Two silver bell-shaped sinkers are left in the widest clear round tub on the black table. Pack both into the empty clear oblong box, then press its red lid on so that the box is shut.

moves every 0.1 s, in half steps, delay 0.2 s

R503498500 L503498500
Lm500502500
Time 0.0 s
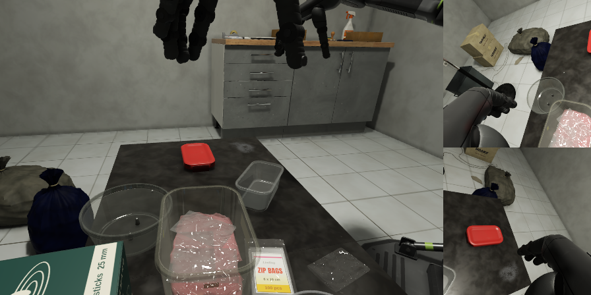C523 R549507416500600500416500554096t515488623i521606624m504606625r487607622l472604602e603462475 L504503315500600500584500446096t515512623i521394624m504394625r487393622l472396602e560507258

Li498500500m500519499r500511501l500502501
Li496500500m500544485r500542494l502524507
Li495500500m501554462r502563467l506554496
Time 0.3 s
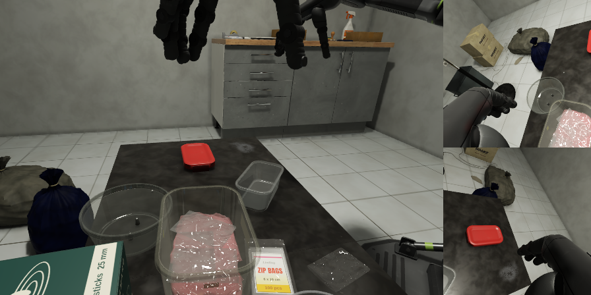C523 R550507416500600500416500554096t515488623i521606624m504606625r487607622l472604602e603462475 L504503315500600500584500446096t515512623i521394624m504400625r487396622l472396603e560507258

Lm502539457r503549448l507560468
L501496501i498500500m502516471l505536455
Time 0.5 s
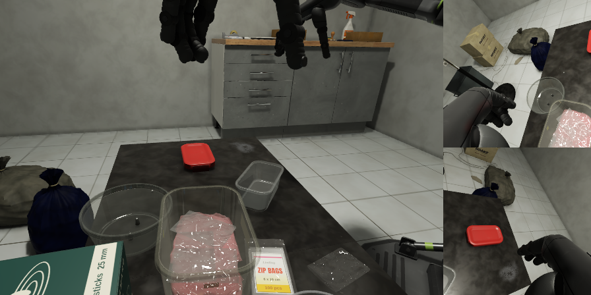C523 R550507416500600500416500554096t515488623i521606624m504606625r487607622l472604602e603462475 L504503315500600500584500446079t515512623i517394624m505441607r488440612l474426609e560507258

Lm501503489l501509466
Lm500501494l500499485
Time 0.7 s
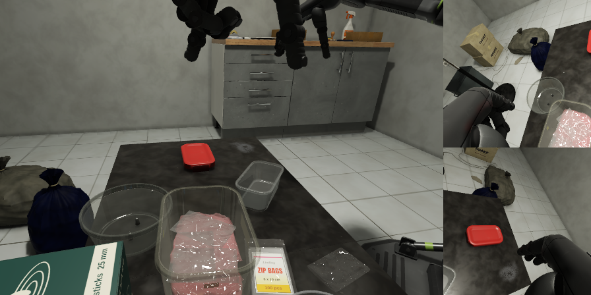C523 R550507416500600500416500554096t515488623i521606624m504606625r487607622l472604602e603462475 L504503315500600500584500446071t515512623i516396624m506456581r490461574l479462576e560507258

Li500501500m500500495r500499495l500499494
R503498503 L499506504501496504500t500494502i500506502
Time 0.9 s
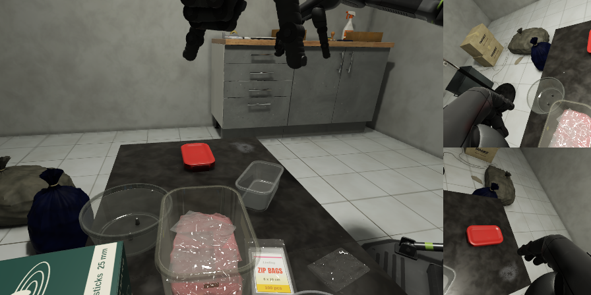C523 R549507416500600500416500554096t515488623i521606624m504606625r487607622l472604602e603462475 L504503316500600500584500446072t515512623i515395624m506456578r490461570l478461562e560507258

L490518510501490510500t500489501i500511501
R504498504 L481534518503482514500t500489501i500515501
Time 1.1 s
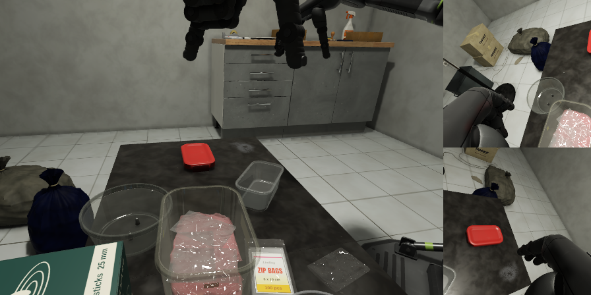C523 R549507416500600500416500554096t515488623i521606624m504606625r487607622l472604602e603462475 L504504316499600500585501447069t515511623i515397624m506456574r490460567l479461560e560508258

R506498506 L473548524505476520500t500489500i500511500
R508498509 L468556528505472523500t500489500i500510500
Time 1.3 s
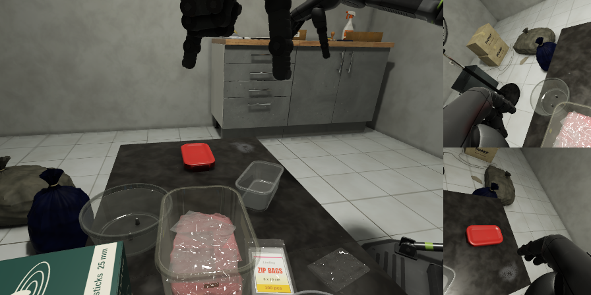C523 R550507416500600500416500554096t515488623i521606624m504606625r487607622l472604602e603463475 L501507317494600501588505452055t515502625i515407626m506456574r490460566l479461559e562510259

R510498510 L466558528505472526500t500489500i500511500
R510496513 L466558531505472526500t500489500i500511500
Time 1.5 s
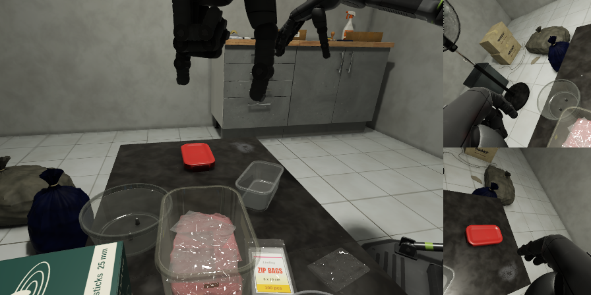C523 R550507417500600500416500554096t515488623i521606624m504606625r487607622l472604602e604463476 L497513320486599502591513462046t515496625i515413626m506456574r490460566l479461559e564514259

R510498513 L464560532505472526500t500490500i500511500
R511498514 L463556533504472518500t500490500i500512500
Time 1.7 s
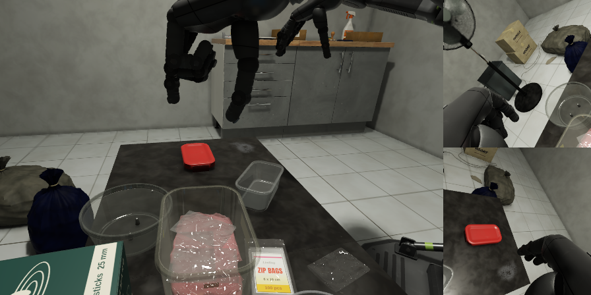C523 R551507418500600500416500554096t515488623i521606624m504606625r487607622l472604602e605463477 L493520323477597502593522472035t515489625i515421626m506456574r490460566l479461559e566517259

R512498516 L464550532501470510500t500491500i500512500
R514498517 L464542529500468500500t500491500i500506500e442472520
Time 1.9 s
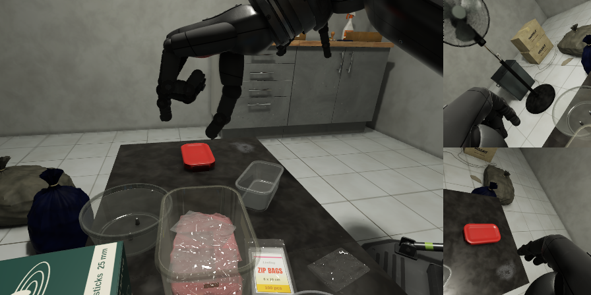C523 R552507420500600500416500554096t515488623i521606624m504606625r487607622l472604602e606463478 L488526327471596500594529481025t515482625i515428626m506456574r490460566l479461559e565517260

R514498517 L467538524500468492500t500496500e436484534
R515498519 L467534521500468489500t501486496i502517495m500500499r500500499l500500499
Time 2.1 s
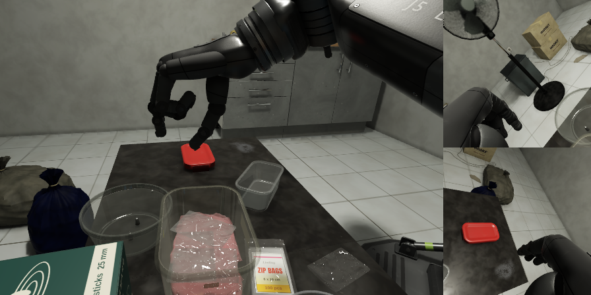C523 R553507422500600500416500554096t515488623i521606624m504606625r487607622l472604602e608463480 L484531330470595497595529493016t515477625i516435626m506456574r490460566l479461559e558514262

R515498519 L469534522499468487500t500496500i500502500m500500501r499500500l501500500
R514498520 L467536526497466486500t500495499i500505499m500501500r499500500
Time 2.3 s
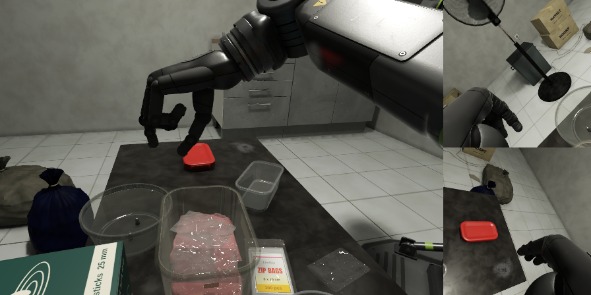C523 R554507423500600500416500554096t515488623i521606624m504606625r487607622l472604602e610463482 L481535332475597494597525504009t516472624i516439625m506456574r490460566l479461559e552514267

R514498517 L466536528497468483500t501484495i502513495m500500497r500500498l500500498
R515498519 L464536529499468484500t500501500i500498500m500500499r501500500l500500501
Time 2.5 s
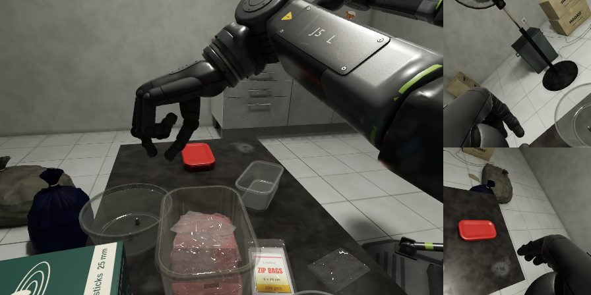C523 R556507425500600500416500554096t515488623i521606624m504606625r487607622l472604602e612464483 L477539334481598490597520516005t516469624i516441625m506457574r490460566l479461559e546520276

R514496517 L464536526497466486500t499505502i498490502m500500501l500500501
R512498516 L466536525497466486500t499508503m500500502r500500501
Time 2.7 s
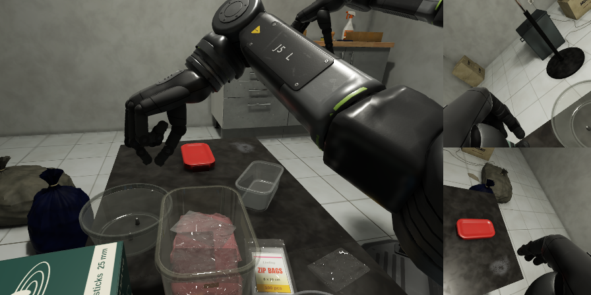C523 R557507427500600500416500554096t515488623i521606624m504606625r487607622l472604602e614464485 L473544337489599488595514528000t516462622i517448622m506457572r490460565l479461558e542525285

R512498516 L467534524497466486500
R511498514 L471532522497466486500
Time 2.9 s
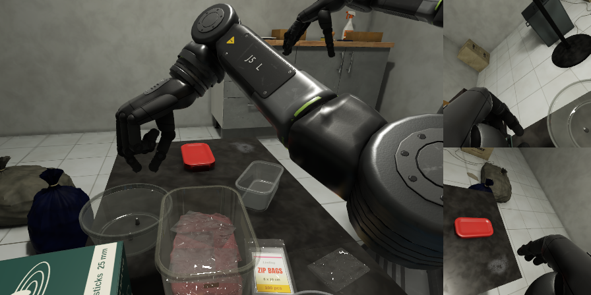C523 R558507429500600500416500554096t515488623i521606624m504606625r487607622l472604602e615464486 L470548340496599486591509540006t515469624i515438625m506457574r490460566l479461560e538527295

R510496513 L474528519497468486500
R510498510 L473540521500474489500
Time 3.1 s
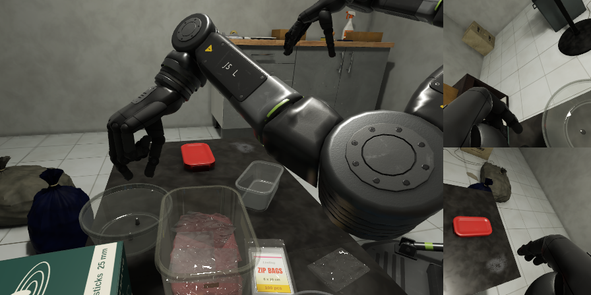C523 R559507431500600500416500554096t515488623i521606624m504606625r487607622l472604602e617465487 L466552342504599485586504551008t515470625i515437625m506456574r490460566l479461560e535528304

R508498509 L463560528
R506498506 L463568528
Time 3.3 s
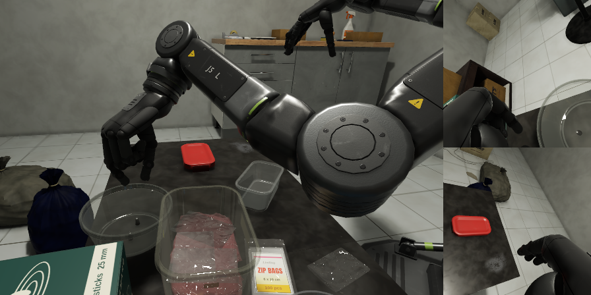C523 R560507432500600500416500554096t515488623i521606624m504606625r487607622l472604602e618465488 L463556344510598486580500560008t515470625i515437625m506456574r490460566l479461560e533528311

R504498504 L471560522499500501500
L484538512
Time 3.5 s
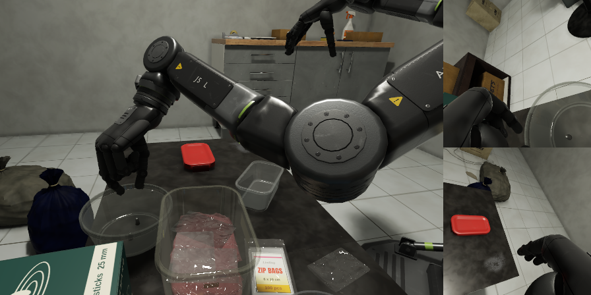C523 R560507433500600500416500554096t515488623i521606624m504606625r487607622l472604602e619465489 L459564347512598486579499561008t515470625i515437625m506456574r490460566l479461560e532529317

L494516506
hold
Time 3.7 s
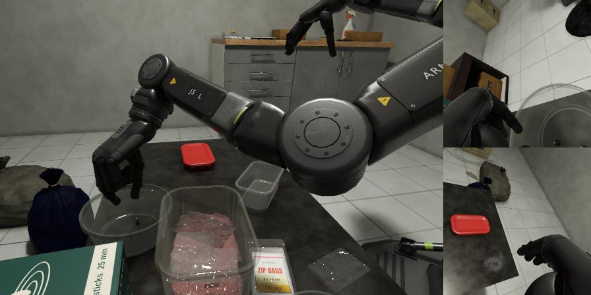C523 R560507433500600500416500554096t515488623i521606624m504606625r487607622l472604602e619465489 L457569349512598486579500561008t515470625i515437625m506456574r490460566l479461560e532530320

hold
R503498500
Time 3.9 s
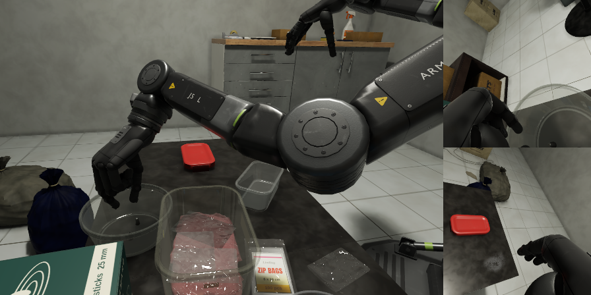C523 R560507433500600500416500554096t515488623i521606624m504606625r487607622l472604602e619465489 L457569349511598486579500561008t515470625i515437625m506456574r490460566l479461560e532530320

hold
R504496501 L503494500e497494497
R506496500
